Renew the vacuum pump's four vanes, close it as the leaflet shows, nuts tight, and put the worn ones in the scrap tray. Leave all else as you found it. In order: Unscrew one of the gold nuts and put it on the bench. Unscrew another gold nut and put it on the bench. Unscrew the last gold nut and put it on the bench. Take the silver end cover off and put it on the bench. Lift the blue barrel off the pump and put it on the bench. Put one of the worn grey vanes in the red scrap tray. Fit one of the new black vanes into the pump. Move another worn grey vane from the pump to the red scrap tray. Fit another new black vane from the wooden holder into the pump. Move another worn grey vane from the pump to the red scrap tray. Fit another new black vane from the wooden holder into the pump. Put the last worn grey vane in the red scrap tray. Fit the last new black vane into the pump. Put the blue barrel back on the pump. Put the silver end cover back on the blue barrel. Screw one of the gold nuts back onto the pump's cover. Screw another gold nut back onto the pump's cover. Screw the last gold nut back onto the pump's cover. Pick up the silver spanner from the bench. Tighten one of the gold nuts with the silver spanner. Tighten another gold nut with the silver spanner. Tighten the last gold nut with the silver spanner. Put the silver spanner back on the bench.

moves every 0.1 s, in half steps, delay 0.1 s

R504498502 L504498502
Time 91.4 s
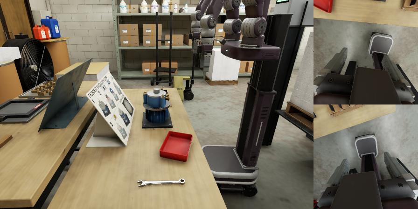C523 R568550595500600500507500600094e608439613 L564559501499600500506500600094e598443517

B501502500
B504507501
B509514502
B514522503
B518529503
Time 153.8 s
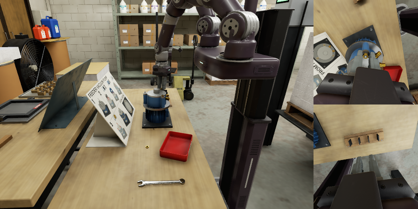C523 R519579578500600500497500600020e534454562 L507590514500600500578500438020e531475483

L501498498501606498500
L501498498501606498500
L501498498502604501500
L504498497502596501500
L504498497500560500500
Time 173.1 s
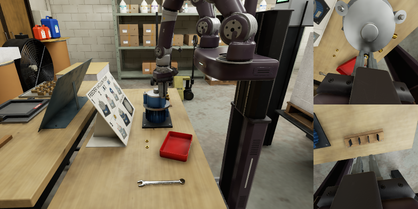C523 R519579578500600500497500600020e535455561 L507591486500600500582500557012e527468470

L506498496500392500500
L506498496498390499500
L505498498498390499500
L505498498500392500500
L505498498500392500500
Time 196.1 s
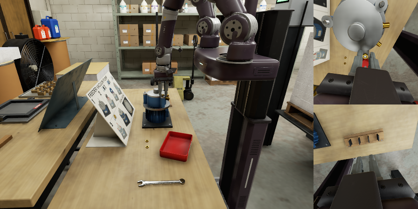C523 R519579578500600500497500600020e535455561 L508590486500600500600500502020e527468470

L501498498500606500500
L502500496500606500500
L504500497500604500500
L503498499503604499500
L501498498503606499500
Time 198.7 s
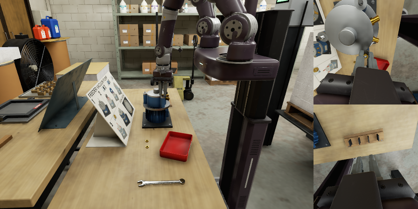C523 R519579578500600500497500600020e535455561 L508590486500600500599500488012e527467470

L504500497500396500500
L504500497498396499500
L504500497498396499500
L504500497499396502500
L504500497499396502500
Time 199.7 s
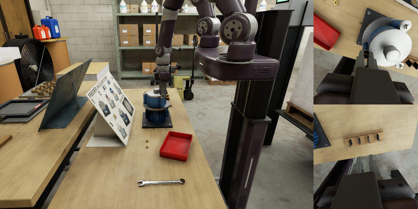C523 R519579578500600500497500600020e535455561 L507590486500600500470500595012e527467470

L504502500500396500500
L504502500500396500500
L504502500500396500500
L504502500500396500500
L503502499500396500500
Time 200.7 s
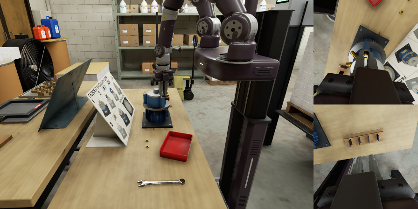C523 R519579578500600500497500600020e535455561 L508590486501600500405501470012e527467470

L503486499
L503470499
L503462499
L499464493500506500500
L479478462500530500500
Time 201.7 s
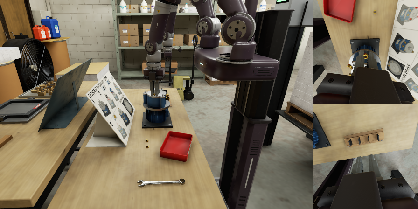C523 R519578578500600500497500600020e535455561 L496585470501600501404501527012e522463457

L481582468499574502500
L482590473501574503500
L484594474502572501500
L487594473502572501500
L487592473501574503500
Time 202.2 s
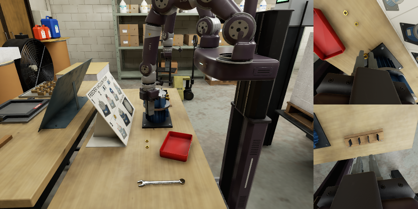C523 R519579578500600500497500600020e535455561 L490611461502600500449501586012e508487454

L487592473501572503500
L488586478501560503500
L491578482501546503500
L496558491501526503500
L499536497
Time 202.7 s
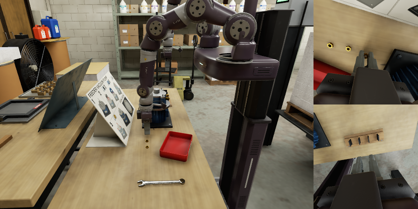C523 R519579578500600500497500600020e535455561 L487632456501600500494500600012e504506451

L501516498
L503504499500502500500
hold
hold
L504502497
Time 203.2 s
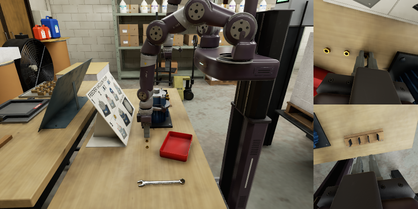C523 R519579578500600500497500600020e535455561 L486635456500600500497500600012e503510451

L502500496500500500511
hold
hold
L503500499
L503494499500500500533
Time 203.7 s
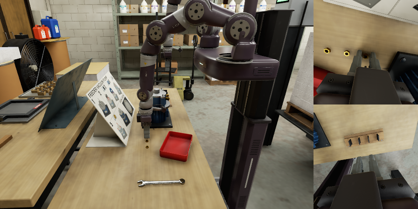C523 R519579578500600500497500600020e535455561 L486635456500600500497500600023e503510451

L504464502
L503432508
L507408517
L510398525
L511394528
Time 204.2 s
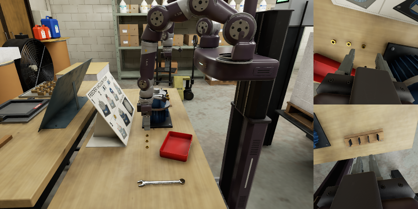C523 R519579578500600500497500600020e535455561 L487619459500600500497500600056e505497452

L510394530
L510394530
L511396530
L514406539
L518422549
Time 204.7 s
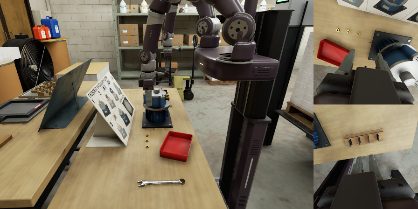C523 R519579578500600500497500600020e535455561 L490591468500600500497500600056e515472456

L525452571
L528478590
L532494601
L532500601
L525518575
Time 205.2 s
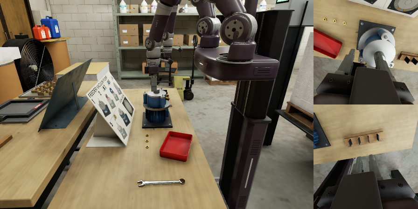C523 R519579578500600500497500600020e535455561 L496582491500600499497501600056e525465467

L517534547
L509538522
L504534506
L503520499502500501500
hold
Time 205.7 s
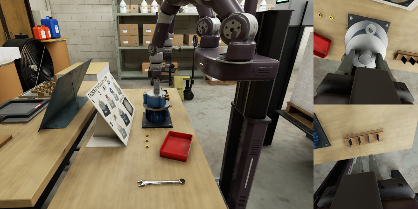C523 R519579578500600500497500600020e535455561 L499591500501600499497501600056e525473475

hold
L503498499500500500460
L501498498500500500460
L501500498502500501462
hold
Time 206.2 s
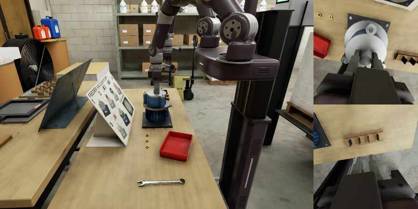C523 R519579578500600500497500600020e535455561 L499591500500600500497500600033e525474475

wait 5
L502500496500500500500
hold
Re499500502 L501492498e507500495
L503476499e511486492
L503460499
L503452499
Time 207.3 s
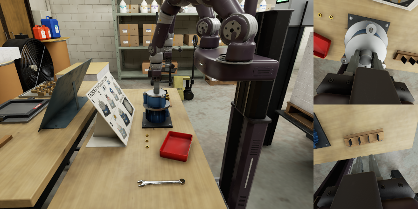C523 R519579578500600500497500600020e534455561 L499589500500600500497500600033e526473474

L495462479
L482480439
L473494408
L467498398
L467498398
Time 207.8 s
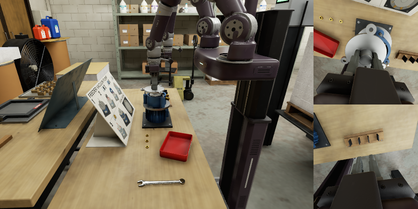C523 R519579578500600500497500600020e534455562 L495582489500600500497500600033e525465466

L467496401
L469498401
L469506401
L468516403
L469528406
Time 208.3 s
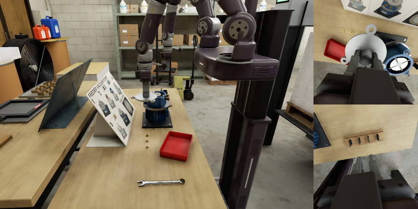C523 R519579578500600500497500600020e534455562 L486583461501600500497500600033e518464450

L471538407
L472542410
L472544410
L470544409
L470542409
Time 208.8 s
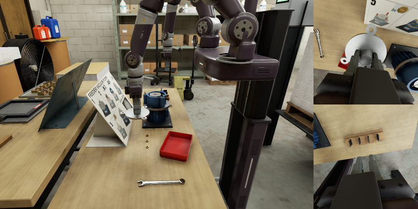C523 R519579578500600500497500600020e534455562 L477593436501600500497500600033e509474434

L471542411
L469544410
L470544409
L470544409499500502500
L471544411
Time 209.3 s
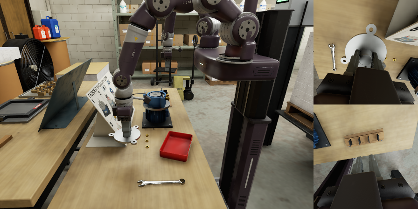C523 R519578578500600500497500600020e534455562 L468607409501600500497500600033e502492414

L471542411
L469542410
L469544410
L469544410
L471544416
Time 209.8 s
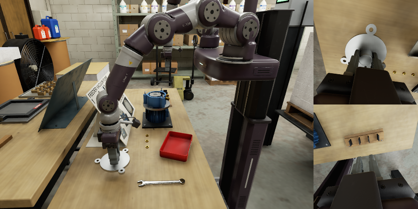C523 R519578578500600500497500600020e534455562 L460619387501600500497500600033e502508403

L474546427
L481546445
L493540474
L502528496
L503512504
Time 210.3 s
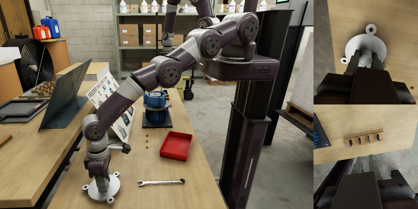C523 R519578577500600500497500600020e534455562 L454631370501600500497500600033e508539397

hold
L504500502
hold
hold
hold
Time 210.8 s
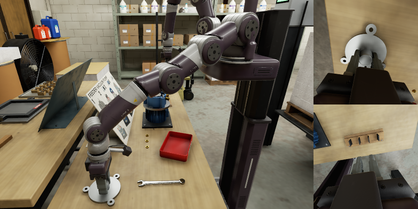C523 R519578578500600500497500600020e534455562 L454632371500600499497501600033e509542398

L503500499500500500520
Le499500497
hold
hold
L502496501e495488497
L502474501e475430487
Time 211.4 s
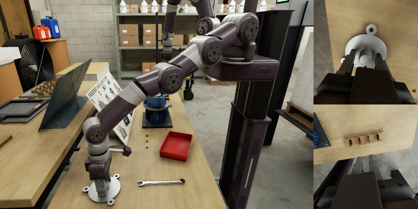C523 R519578578500600500497500600020e534455562 L454632371500600500497500600053e509542398

L503450504500500500487e465394485
L506440523e466386496
L514446552
L519452577
L523456592
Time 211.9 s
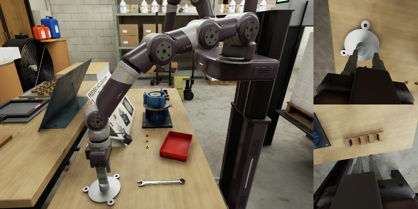C523 R519578577500600500497500600020e534455562 L455622376500600499497501600040e501516397

L524460599
L524462602
L524462602
L524462599
L524462599
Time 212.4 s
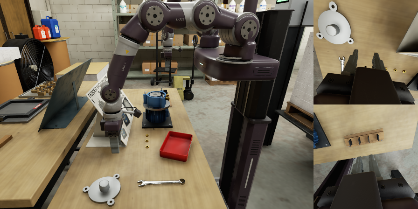C523 R519579578500600500497500600020e534455562 L462610405500600499497501600040e497492415

L524462599
L524462599
L521462600
L524462599
L524462599
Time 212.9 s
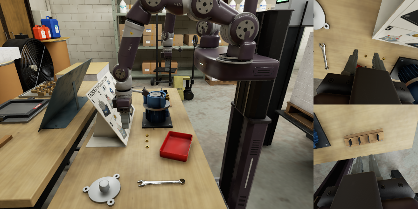C523 R519579578500600500497500600020e534455562 L467601430500600499497501600040e499482430

L522464599
L522464599
L521462600
L522462599
L524464599
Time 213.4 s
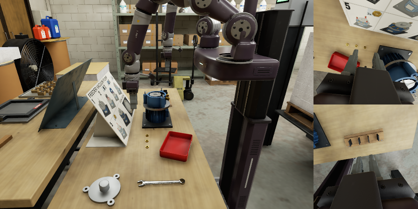C523 R519579578500600500497500600020e534455562 L473591457500600499497501600040e505473449

L523468601
L522474603
L522482603
L522492599
L519498590
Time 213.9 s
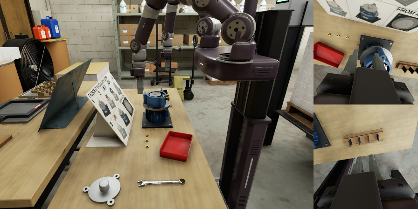C523 R519579578500600500497500600020e534455562 L479584485500600499497501600040e514469465

L513506563
L508516529
L502516505
L501508498
hold
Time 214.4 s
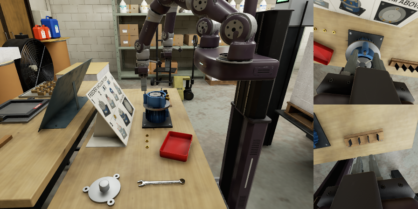C523 R519579578500600500497500600020e534455562 L482586499500600500497500600040e516474473

hold
hold
hold
L501514498
L500530496500498500500
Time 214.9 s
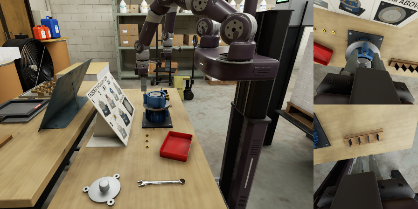C523 R519579578500600500497500600020e534455562 L482587499500600500497500600040e516475473

L502542496
L504546497
L503548499
L501548498
L501540498
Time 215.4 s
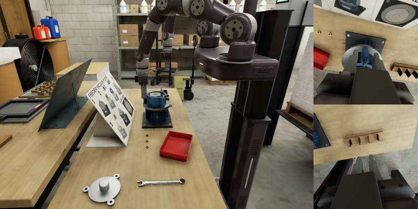C523 R519579578500600500497500600020e534455562 L482598499501600500496500600040e513484475

L502528496
L504512497
hold
L503498499
L501498498499500502460
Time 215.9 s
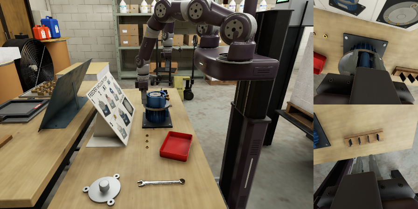C523 R519579578500600500497500600020e534455562 L482605499501600500496500600040e512489476

L501498498
hold
hold
hold
hold
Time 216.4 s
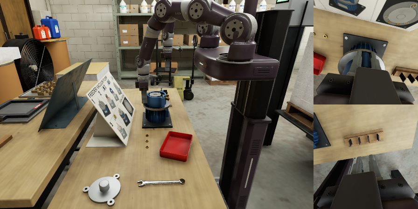C523 R519578578500600500497500600020e534455562 L482605499500600500496500600023e512489476

L501492498500500496500
L503484499499500493500
L503466499
L501450498
L501444498
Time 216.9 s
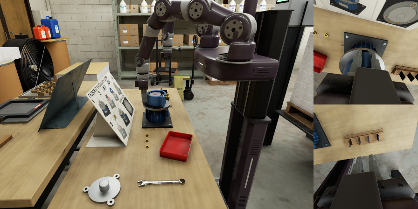C523 R519579578500600500497500600020e534455562 L482602499502600500496500600023e512487475

L500440500
L500440500
L498442499
L498442499
L497446492
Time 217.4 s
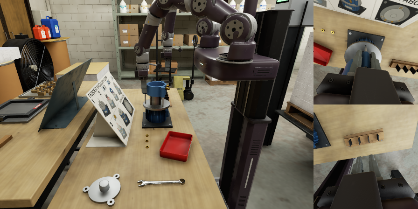C523 R519579578500600500497500600020e534455562 L482588499502600500496500600023e515476473

L489462456
L482486417
L477494399
L476494396
L477494399
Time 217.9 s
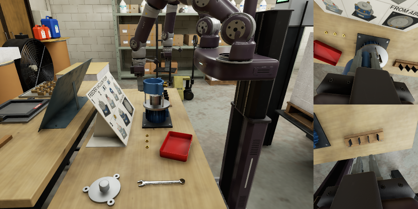C523 R519579578500600500497500600020e534455562 L477582484501600500496500600023e513469463

L479496400
L481500401
L479508404
L480526407
L480542411
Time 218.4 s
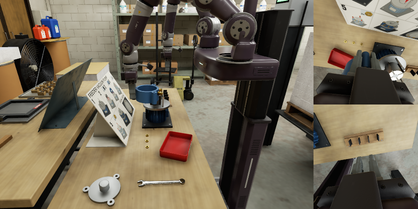C523 R519579578500600500497500600020e534455562 L470583457502600500496500600023e507468447

L482552417
L483554418
L483556418
L482556417
L482556417
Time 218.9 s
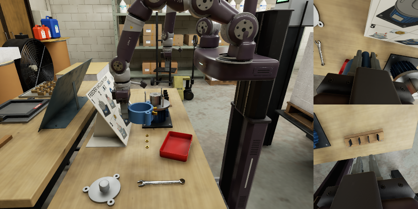C523 R519579578500600500497500600020e534455562 L464598434502600500496500600023e500481433

L483556418
L483556419501500498500
L482556421
L484556429
L489556443
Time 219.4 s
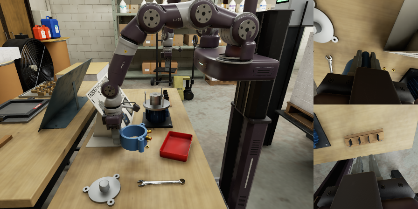C523 R519578578500600500497500600020e534455562 L458615412502600500497500600023e496500417

L494556468
L500556491
L504544500
L504530502
L504514502
